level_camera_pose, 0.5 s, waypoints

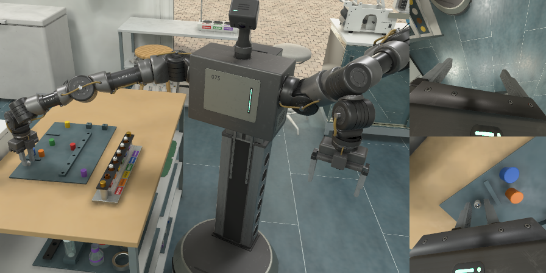R -702 958 1310, 0 100 0, 42 0 91, 29. L 368 617 790, 0 100 0, 89 0 -46, 110. Base. Camera 990, 2 52 85, 100 -4 0
R325739578500600500542500591029 L592654448500600500589500454110 B500500500

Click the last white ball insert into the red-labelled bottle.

R325739578500600500542500591008
